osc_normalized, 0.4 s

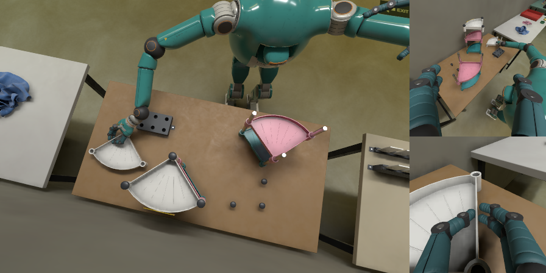R 504 -789 40, 45 -73 -51, -85 -53 1, 3, tips 0 -12 145, 12 11 146, -12 7 147. L 325 186 638, 41 -70 -58, -86 -51 0, 126, tips 0 75 145, 12 -74 147, -12 -74 147. Base. Camera 745 -308 1208, -22 -1 -98, -1 100 -1

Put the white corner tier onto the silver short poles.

[0.002, 0.001, 0.256, 0.000, 0.000, 0.000, 0.99, 0.000, 0.038, -0.014, 0.000, -0.031, -0.012, 0.000, -0.029, -0.014, 0.000, 0.000, 0.000, 0.000, 0.000, 0.000, -1.00, 0.000, 0.000, 0.000, 0.000, 0.000, 0.000, 0.000, 0.000, 0.000, 0.000, 0.000, 0.000]
